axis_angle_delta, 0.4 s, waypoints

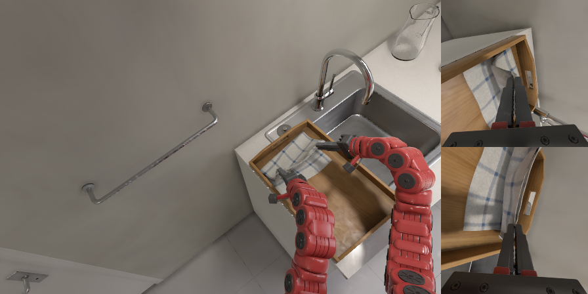R 644 -454 1013, 73 26 -63, 60 18 78, 2. L 655 -278 1013, 73 -19 -66, 65 -13 75, 3. Camera 339 -16 1924, 51 -14 -85, -56 -81 -20

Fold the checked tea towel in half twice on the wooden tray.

right position: -2.2 -0.2 -2.8; rotation: -0.15 0.98 0.14 3.6; gripper: 0.0
left position: -2.1 -0.2 -3.0; rotation: 0.59 0.81 0.00 3.5; gripper: 0.0
